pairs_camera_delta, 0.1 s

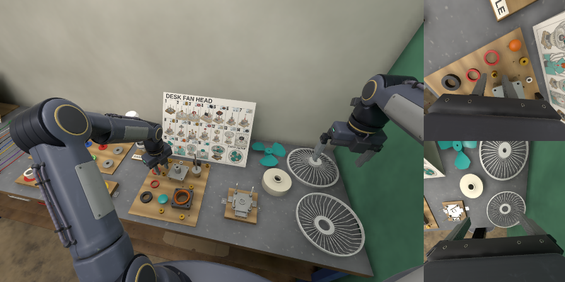R 371 53 548, 0 70 71, 98 14 -14, 110. L -217 123 807, 0 70 71, 67 -53 52, 34. Base. Camera 712, 0 -70 -71

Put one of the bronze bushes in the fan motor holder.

R: position x=+0 y=+0 z=+0 rotation rx=+0.1 ry=+0.0 rz=+0.0 | L: position x=+2 y=+14 z=+13 rotation rx=-0.1 ry=+0.4 rz=-0.3 | base forward=+0 left=+0 turn_left=+0.0
